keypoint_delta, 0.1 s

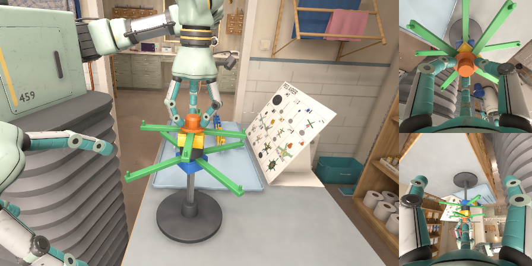R -158 204 209, 30 81 50, -53 -29 80, 142, tips 0 -82 147, 71 41 146, -71 41 146. L -7 183 460, 0 100 0, 87 1 -49, 40, tips 0 28 147, 24 -14 147, -24 -14 147. Base. Camera 471, 2 43 90, 100 -5 0

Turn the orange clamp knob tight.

R500500500t500499500i500499500m500500500 L500500500513500536490500467i500500500m500500500 B500500500
